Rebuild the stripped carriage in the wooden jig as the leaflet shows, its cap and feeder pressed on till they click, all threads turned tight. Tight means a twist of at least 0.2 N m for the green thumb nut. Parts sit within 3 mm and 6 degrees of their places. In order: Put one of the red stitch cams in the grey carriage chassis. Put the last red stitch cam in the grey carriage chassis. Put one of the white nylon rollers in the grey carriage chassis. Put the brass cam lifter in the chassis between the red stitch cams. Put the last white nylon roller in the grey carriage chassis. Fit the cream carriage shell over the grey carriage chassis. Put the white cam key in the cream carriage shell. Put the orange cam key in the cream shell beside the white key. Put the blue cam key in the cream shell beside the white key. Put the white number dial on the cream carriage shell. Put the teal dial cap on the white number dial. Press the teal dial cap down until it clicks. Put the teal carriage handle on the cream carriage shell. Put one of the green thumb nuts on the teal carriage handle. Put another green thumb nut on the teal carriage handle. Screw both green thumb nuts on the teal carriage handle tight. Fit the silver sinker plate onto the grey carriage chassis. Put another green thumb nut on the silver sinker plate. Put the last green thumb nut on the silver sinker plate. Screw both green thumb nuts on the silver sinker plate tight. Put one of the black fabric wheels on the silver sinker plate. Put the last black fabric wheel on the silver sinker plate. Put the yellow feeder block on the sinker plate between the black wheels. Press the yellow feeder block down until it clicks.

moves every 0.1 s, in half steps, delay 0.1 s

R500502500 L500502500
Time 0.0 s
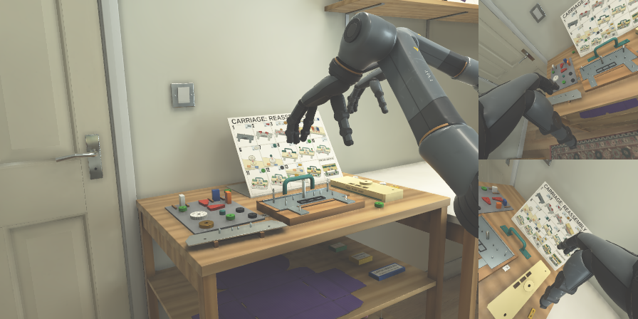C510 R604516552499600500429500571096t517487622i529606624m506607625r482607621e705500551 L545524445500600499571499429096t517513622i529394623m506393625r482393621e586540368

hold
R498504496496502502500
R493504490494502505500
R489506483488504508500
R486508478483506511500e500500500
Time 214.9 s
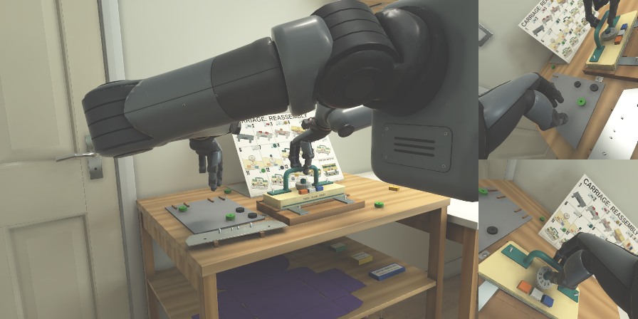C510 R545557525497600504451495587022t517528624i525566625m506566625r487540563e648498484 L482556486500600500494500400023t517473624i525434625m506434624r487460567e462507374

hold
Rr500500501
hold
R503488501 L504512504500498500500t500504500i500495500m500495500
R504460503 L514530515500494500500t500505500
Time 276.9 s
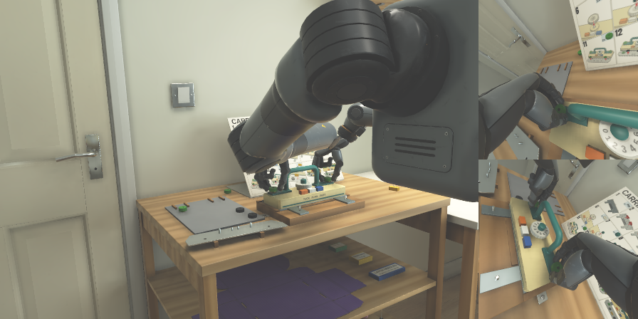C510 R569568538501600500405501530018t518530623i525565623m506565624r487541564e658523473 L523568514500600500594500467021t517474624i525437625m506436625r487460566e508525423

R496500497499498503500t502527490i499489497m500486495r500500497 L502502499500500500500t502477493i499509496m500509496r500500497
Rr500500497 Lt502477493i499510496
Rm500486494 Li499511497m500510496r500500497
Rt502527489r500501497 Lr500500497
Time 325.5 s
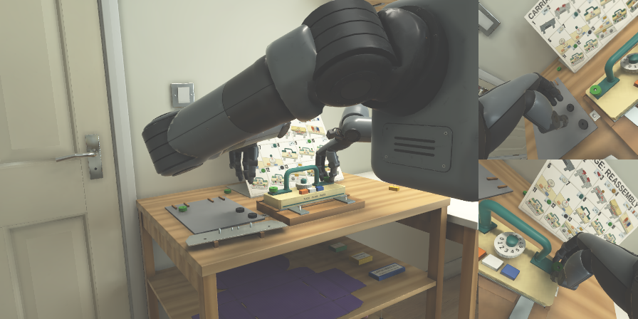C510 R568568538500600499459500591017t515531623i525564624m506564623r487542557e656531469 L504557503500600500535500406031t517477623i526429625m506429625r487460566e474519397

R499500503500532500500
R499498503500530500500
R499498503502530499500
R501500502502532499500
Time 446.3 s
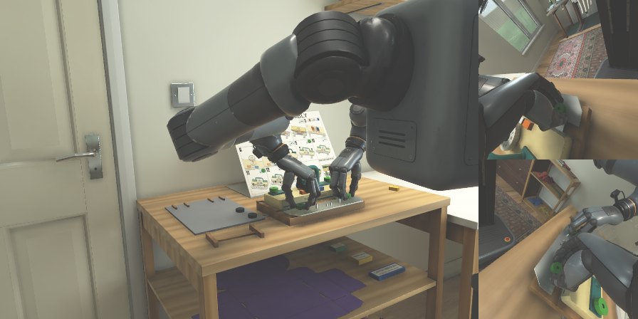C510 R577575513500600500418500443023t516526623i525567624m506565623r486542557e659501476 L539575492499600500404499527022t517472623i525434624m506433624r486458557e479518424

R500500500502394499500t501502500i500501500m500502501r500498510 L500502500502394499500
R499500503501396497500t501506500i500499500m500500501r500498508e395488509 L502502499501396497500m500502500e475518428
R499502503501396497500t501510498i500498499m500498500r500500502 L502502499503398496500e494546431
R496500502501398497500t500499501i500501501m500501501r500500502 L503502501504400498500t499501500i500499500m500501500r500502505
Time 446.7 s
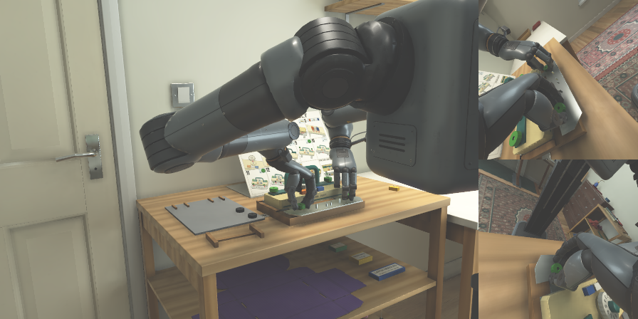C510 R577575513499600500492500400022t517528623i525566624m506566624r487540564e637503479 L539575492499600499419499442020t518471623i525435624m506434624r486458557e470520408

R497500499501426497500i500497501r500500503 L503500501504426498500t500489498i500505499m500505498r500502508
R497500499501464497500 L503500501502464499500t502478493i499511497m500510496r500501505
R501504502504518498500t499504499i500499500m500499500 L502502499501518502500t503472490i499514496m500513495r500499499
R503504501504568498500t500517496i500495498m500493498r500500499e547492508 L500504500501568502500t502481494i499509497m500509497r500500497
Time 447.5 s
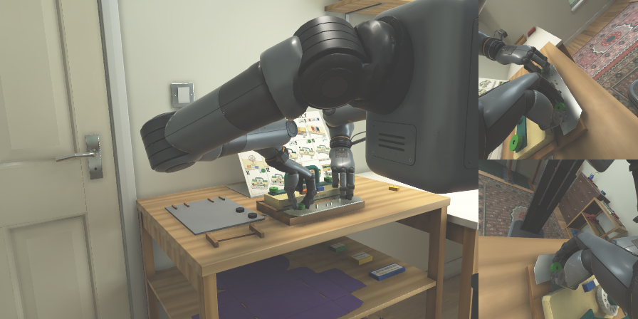C510 R576575513501600501465501406017t515530623i525563624m506562623r487541564e639502479 L539575492499600500406499466016t518469623i525436624m506435624r487459559e470520409

R501500497500610500500t506527490m500489496r500500497e612474481 L500502500498610501500r500499498
R501502497499610503500t506526490m500490496r500500497 L502502499498610501500
R502502499501602502500t506525491i499487495r500500497e588460474 L502500499498602501500
R502500499501586502500t505523492i499488496m500492497e558442482 L503500496498586501500
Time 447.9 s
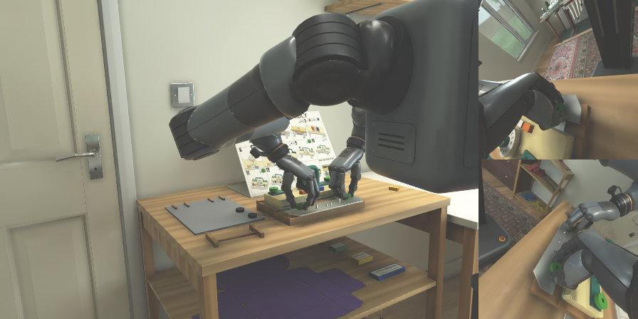C510 R576575513501600500408501460016t516530623i525564624m506562623r487541560e661498476 L539575492500600501410500544016t518469623i525437624m506436624r487458557e480518425

R502502499501574502500t504521493r500501498 L503500496498576501500
R501500497501558502500t502512497i499493498m500496498r500500499 L501500497498560501500t501484495i499507498m500507497
R501500497501532502500t500501500i500499500m500499500r500500501 L503500496498534501500t500498500i500501500m500501500
R501502497501498502500t499499500i500501500m500501500 L503500496499500503500t500501500i500499500m500499500
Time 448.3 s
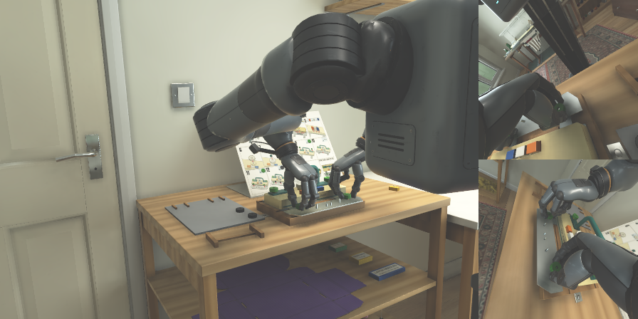C510 R576575513501600500400501508018t517529623i525565624m506562624r487541558e669488473 L539575492501600500442500581017t518470623i525437624m506436624r487458557e490516436

R501502497500462500500t500499500i500501500m500501500e502534499 L503502496500464500500i500498500m500498500
R501502497500440500500t500499500i500501500m500502500e487558505 L501502497500440500500t500499499
R501502497500424500500t500499500i500501500 L499502498499426498500
R501502497500408500500 L500502500501410497500i500501500m500501500
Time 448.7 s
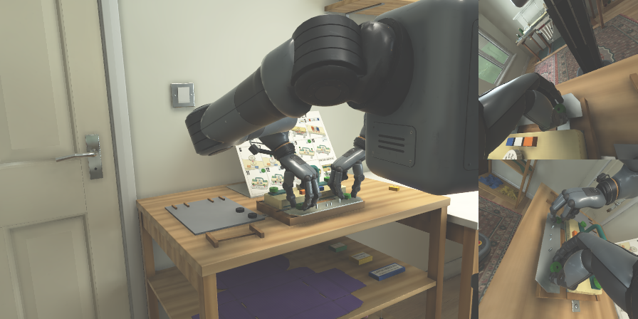C510 R577575513500600500402500478022t517527624i525567625m506565624r487541559e669495473 L539574492500600500420500560022t518473623i525435624m506434624r487458557e487517433

R499502498500398500500m500500499 L499504498501398497500m500501500
R499502498499394498500i500499500 L499502498501392497500
R500502500499392498500e391508519 L499502498502392499500t501498500
R498500501499394498500e388490514 L500502500502396499500i500502500
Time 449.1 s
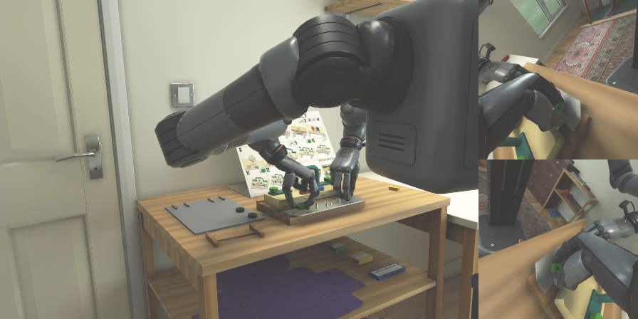C510 R577575512499600500444500417023t517526624i525567625m506565623r487541559e653503478 L539575492499600499401499488021t518472623i525435624m506434624r487458557e475520418

R497500504501396497500t500500499 L502502499501398497500e481528431
R497500504501396497500m500499500 L502502499503398496500i500502499
R496500502501406497500t499501500i500496500m500500502r500499508e428490494 L503502501504406498500t499495499m500502499r500502510
R499502503504440498500t499500500i500495500m500498501 L503502501503442501500t500484495i499507498m500508497r500501508
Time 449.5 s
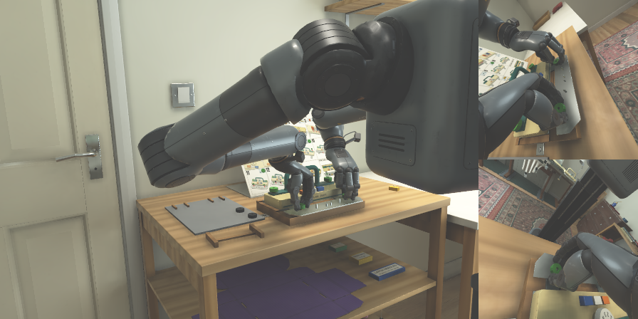C510 R577575512499600499518499402024t517525623i525566625m506565623r487541559e631503479 L539575492500600499436500423020t519471623i525435624m506434624r487458557e470525403

R499502503504484498500m500497501 L500502500503486501500t502474491i499512497m500513495r500500503
R502502504502540499500t501507499i500497499m500498499r500501501 L500502500500540500500t502476492r500500497e488474513
R502504504502584499500t502518495i499493497m500495497r500500498 L498502501498582501500t502480493i499510497m500511496r500500497
R504504503502602499500t502520495i499492497m500494497r500500497e583492509 L496504502499600503500t502477491i499511496m500513495r500500497
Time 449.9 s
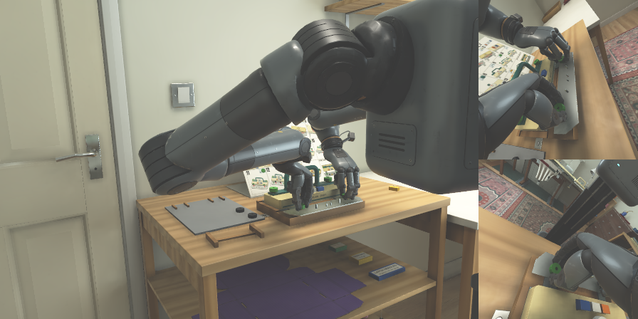C510 R576575512499600500514500401020t516526623i525563625m506563624r487540566e628502479 L539575492500600500433500426016t518468623i525437624m506434624r487459562e471528401

R503502501500604500500t503522493i499489496m500492497r500500497 L496502502501604502500t502474489i499513495m500514494r500500497
R502502499500606500500t504524492i499488496m500491496r500500497 L498502501500606500500r500499497
R502502499500610500500t506526490i499486495m500489495r500500497e614484485 L501502502497608499500t501475490i499513496
R502502499501610502500t506527490m500488495r500500497e607470482 L501502502497610499500r500499498
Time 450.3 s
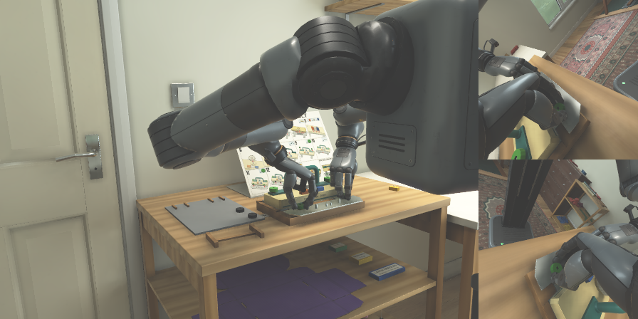C510 R576575513501600500440501420017t515529623i525563624m506562623r487540562e647502479 L539575492499600501400500494015t519468623i525437624m506435624r487459558e472520414

R503502501501608502500r500500497 L503500501498608501500
R503500501501596502500i499485495m500489495e573456476 L504500498498596501500
R503502501501580502500t505525490r500501498e546442484 L504500498498582501500t501476490i499511496m500512495r500499500e554486558
R501502502501572502500t505524491i499486495r500501498 L504500498498572501500t501477491i499510497
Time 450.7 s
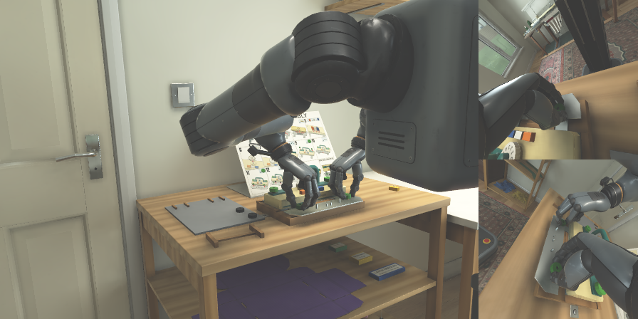C510 R576575513501600500402501481017t516530623i525563624m506562623r487540559e666495474 L539575492500600500422500562015t519468623i525438624m506435624r487458557e484517430

R502500499501548502500t505523492m500490496 L504500498498548501500m500511496r500499500
L504500498498522501500t501477491i499509497
R501500497t504522492m500491496r500501499
Ri499486495
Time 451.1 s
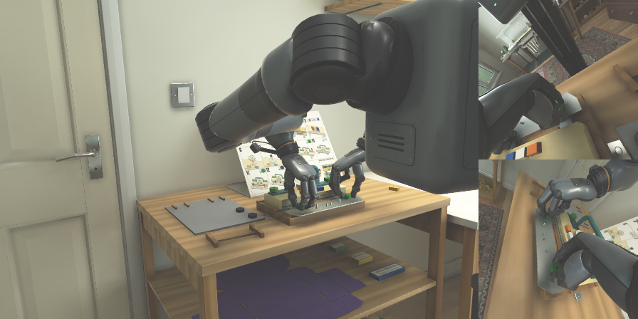C510 R576575513500600499400500509017t517530623i525563624m506562623r487541557e670488473 L539575492500600500442500582016t519469623i525438624m506435624r486457557e491517437

Rt503519494i499488496m500492497 Lt501481493i499508497m500509496
R502500499500502500500t501508498i500495499m500497499 L503500496500502500500t500492498i500503499m500504499
Rt500499500i500501500m500501500r500499501 L505500497t500501500i500499500m500499500
R502502499502480499500i500501500 L505500497500480500500i500499500
R502502499502450499500t501499500i500501500m500501500 L504502498501450497500t500501500i500498500m500498500
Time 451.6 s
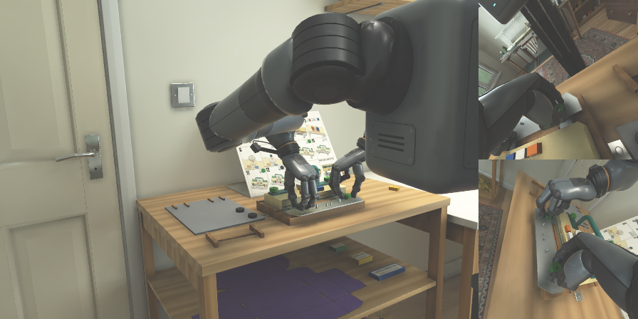C510 R576575513500600500400500509019t516528623i525564625m506564624r487542557e670487473 L539575492500600500443500582018t519471623i525437624m506435624r486457557e492516437

R502504499500434500500t500499500 L501502497501434497500m500498500
R499504498497420499500 L499504498499420498500m500499500e446504447
R501502497497402499500i500499499m500500499 L500502500501404497500t500498499m500501500
R499500498498394501500 L499502498501396497500
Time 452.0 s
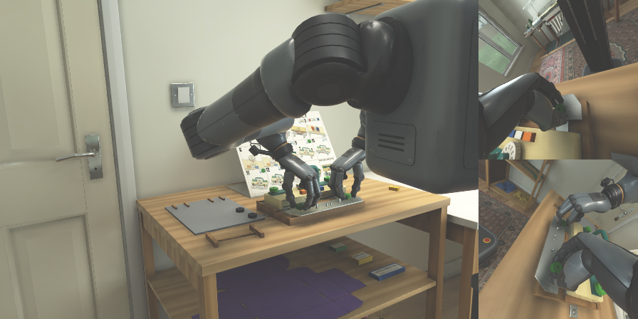C510 R577575513500600500407501464022t517527623i525566625m506565624r487541558e664495475 L539575492500600500412500548023t518473624i525435624m506433624r486457557e483519429

R499500498500392500500e397518523 L499502498501392497500t500498499
R500502500502392499500 L499502498502392499500
R499500503501396497500 L500502500502396499500t501498500i500501500
R497500504501398497500e399496500 L502502499503400496500t501499500
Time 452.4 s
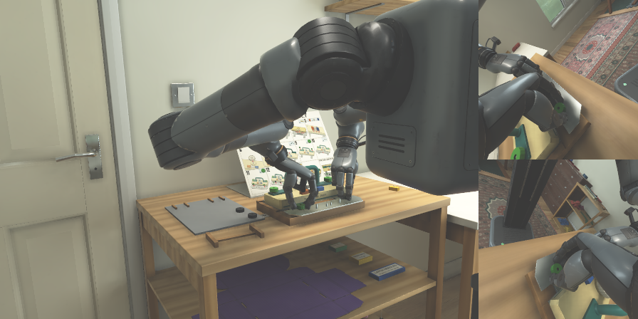C510 R577575512499600500460500408023t517526623i525565624m506565623r487541558e644502479 L539575492499600499404499471021t518472623i525434624m506434624r486457557e472520412

R496502502501400497500 L502502499504402498500t501500500e501538448
R496502502501418497500t500500501i500497501m500498502r500499509 L502500499504420498500t499493499i500503500m500504499r500503509
R498502501503454496500 L503502501502454499500t500482495i499509498m500509497r500502507
R501502502504500498500t500501500i500496500m500497501 L501502502501500502500t502473489i499514495m500514494r500501502
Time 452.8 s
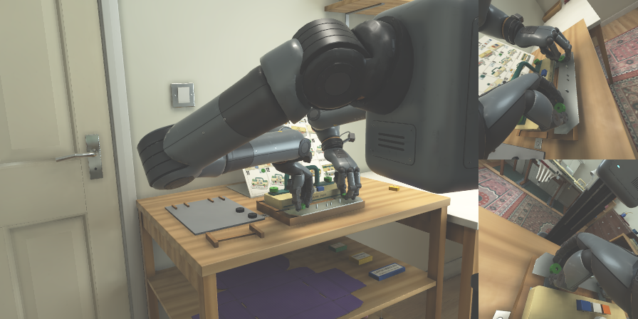C510 R576575512499600499529499404024t517525624i525565624m506565624r487540560e626502478 L539575492500600500445500416020t519471623i525435624m506434624r487458559e471527402

R502504504502552499500t500509498m500499499 L498504501501552502500t502476491i499512496m500512495r500500497
R502504504502586499500t502520494i499493497m500494496r500500498e562492507 L496504502501586502500t502481494i499510497m500510496r500500497
R501502502502598499500t504529490i499488495m500490495r500500497 L496502502499596503500t502479493i499512497m500512496r500500497e497450551
R503502501500600500500t505528490i499487495r500500497 L498502501498600501500t502475490i499514495m500513495
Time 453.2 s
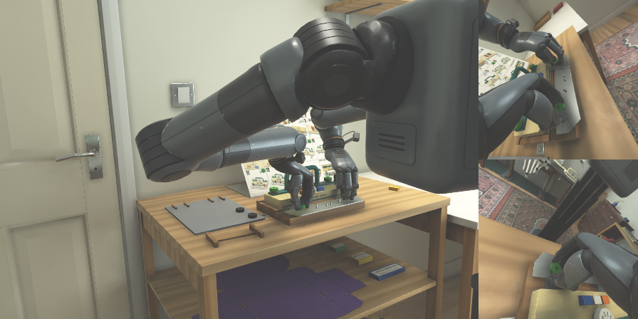C510 R576575513500600500501500400019t515527623i525563625m506562623r487540566e632502479 L539575492500600500424500435016t518469622i525436624m506435624r487459560e469521405

R504500498500604500500t506528490i499486495m500491496r500500497e611486493 L500502500498604501500t502474490i499515495m500514495r500499498
R504500498501608502500i499485495r500500497 L500502500500608500500
R504502498501610502500i499486495r500500497e611468480 L502502499498610501500r500499499
R504500498501608502500t507526490r500500497 L502502499498608501500
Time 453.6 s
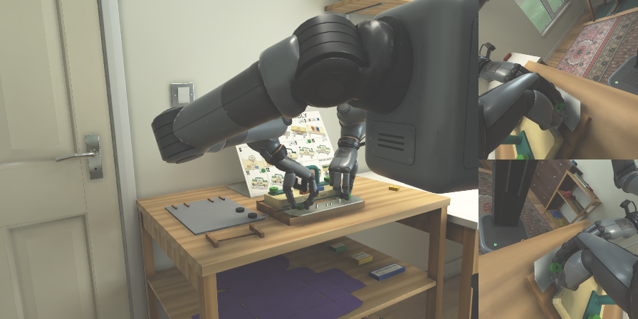C510 R576575513501600500431501427017t514529623i525563624m506561623r487540562e653500478 L539575492500600501400500506016t519469623i525436624m506436624r487458558e475518419

R504500498500594500500t507524492i499487496m500492497 L501502497498596501500t502475490i499513496m500512495r500499499
R502500499501580502500t506522493r500501498e546446484 L503502496498580501500t502476491i499512496m500511495
R501500497501570502500t505521493m500493497r500501498e526434489 L503500496498570501500t501481493i499509497m500509496
R502500495501544502500t504520493 L503500496498548501500t500492498i500504499m500503499
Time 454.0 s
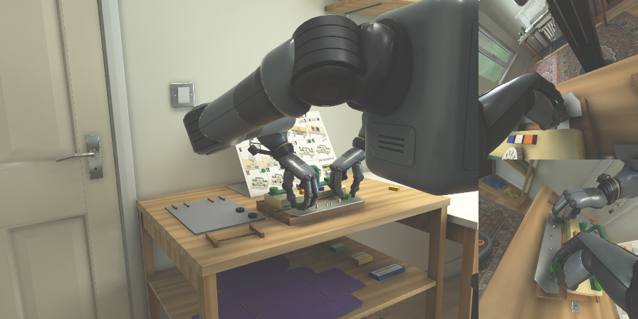C510 R576575513501600500402501483017t516530623i525564625m506561623r487540559e668492474 L539575492501600501423500564016t519469623i525437624m506436624r486457557e487516433

R500500496501516502500t504519494i499487495m500494497r500501499 L503502496498516501500t500500499i500499500m500499500r500501501
Rt504518494 L503502496500466500500t500501500i500498500
Rr500501499 L503502496500420500500i500498500m500498500
Rt504520493i499486495m500493497 L500502496502398499500t500499500m500498500
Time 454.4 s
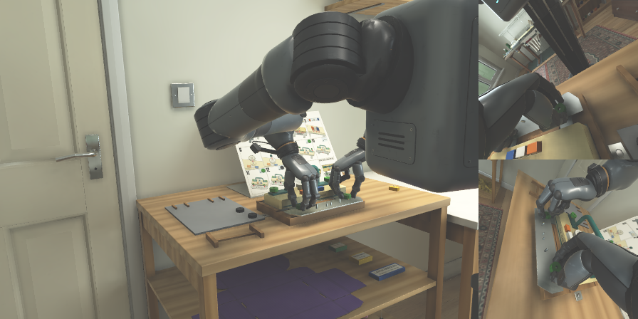C510 R577575513500600499400500509017t516530623i525565624m506561623r487542557e669486473 L539575492500600500434500575020t519472623i525435624m506435624r487458557e489516435

Rt505523492i499485495m500491496r500501500 L498502496502392499500i500499500e429504422
Rt505524491i499484495 L499502498501392497500i500501500
L502502499503392496500i500501500
L500502500504394498500i500501500m500501500
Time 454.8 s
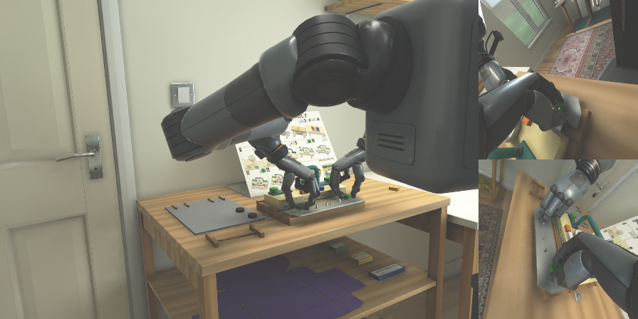C510 R576575513500600500400500509017t516530623i525564624m506561623r486543556e669487473 L539575492499600499400499507022t518472623i525434624m506433624r487458558e476518420

Rt505523492 L501500497502398499500e472516431
L504500498501398497500e492542437
L503500501503400496500t498501500i500499500m500499500r500501504
Rt505522493i499485495m500492497 L503500501504426498500t498497500r500502509
